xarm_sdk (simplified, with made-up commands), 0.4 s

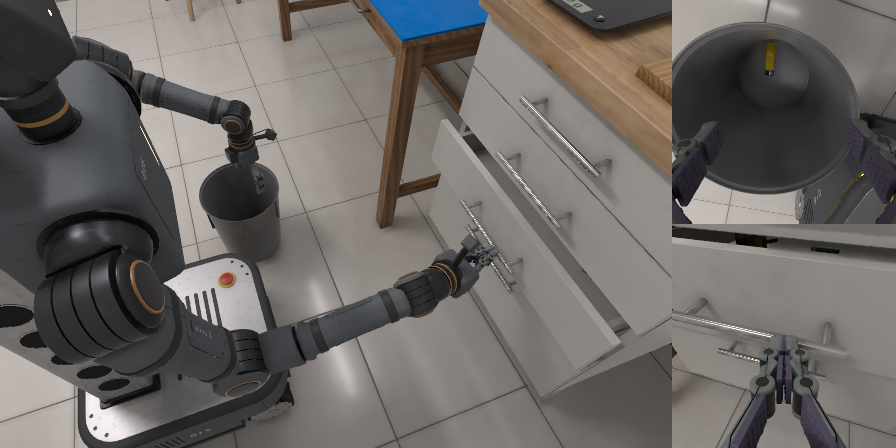R 690 -157 496, 91 27 -31, 28 -96 0, 0. L 283 377 320, 0 0 -100, 29 -96 0, 106. Camera 240 -480 1235, 20 55 -81, 94 -34 0
right.set_servo_cartesian([690.2, -156.5, 496.0, 179.9, -71.9, 16.3])
right.set_gripper_position(0)
left.set_servo_cartesian([282.6, 376.9, 319.9, -180.0, 0.2, 16.7])
left.set_gripper_position(850)

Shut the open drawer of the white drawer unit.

right.set_servo_cartesian([723.5, -156.4, 495.8, 180.0, -71.9, 16.1])
left.set_servo_cartesian([283.0, 377.1, 319.7, -180.0, 0.2, 16.7])
